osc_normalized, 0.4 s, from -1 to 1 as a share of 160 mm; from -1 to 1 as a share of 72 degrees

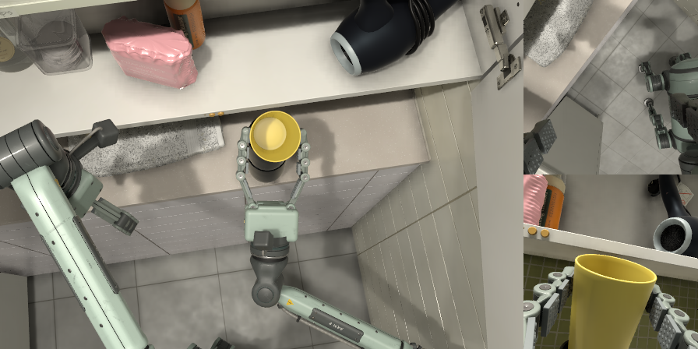R 622 223 270, 80 42 42, 49 -87 -6, 73. L 393 393 307, 0 0 -100, 0 -100 0, 116. Camera 376 117 1048, 23 12 -97, 49 -87 1

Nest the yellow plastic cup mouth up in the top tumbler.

[0.062, 0.047, -0.023, -0.093, 0.113, 0.000, -0.20, 0.000, 0.000, 0.000, 0.000, 0.000, 0.000, -1.00]
